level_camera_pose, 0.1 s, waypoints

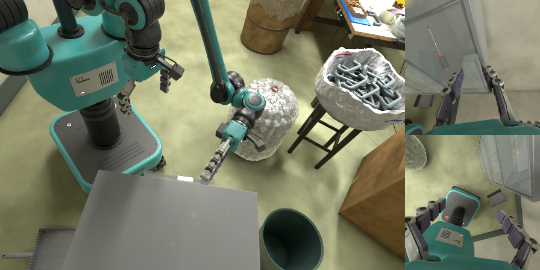R -78 493 439, 0 100 0, -62 0 -79, 116. L 93 582 284, -52 20 -83, -11 -98 -17, 46. Camera 770, 11 81 58, 99 -14 0
R481623360500600500438500421116 L523645321448520417489402483046

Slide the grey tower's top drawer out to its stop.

L523646321448521417489402483006
